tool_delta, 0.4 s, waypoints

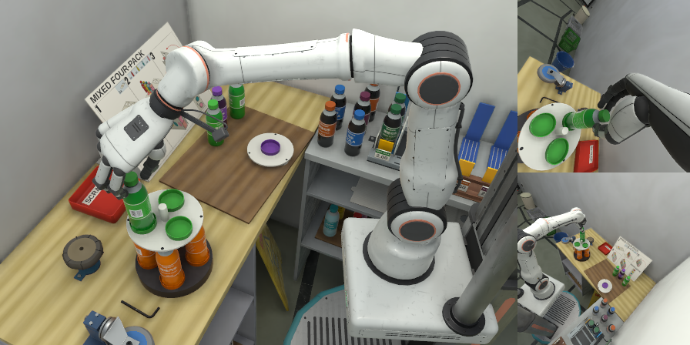R -263 770 678, -24 94 22, -74 -3 -67, 40, tips 22 36 176, 34 97 178, 9 97 178, -14 58 87, -31 55 79. Camera 1125, 0 74 67, 100 0 0

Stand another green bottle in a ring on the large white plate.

R498500496500500500506t500496500i500504500m500504500r500500505l501500504
